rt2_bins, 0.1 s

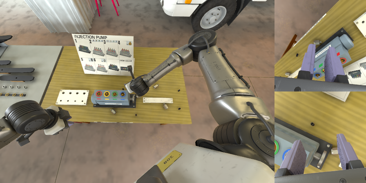R 471 -165 202, 58 -2 -81, -4 -100 0, 57. L 424 204 319, 0 0 -100, 100 -2 0, 20. Base. Camera 207 -33 791, 31 -22 -93, -57 -82 0

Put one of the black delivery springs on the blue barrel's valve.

0 139 129 115 129 141 132 102 128 128 128 128 128 128 201 128 128 128
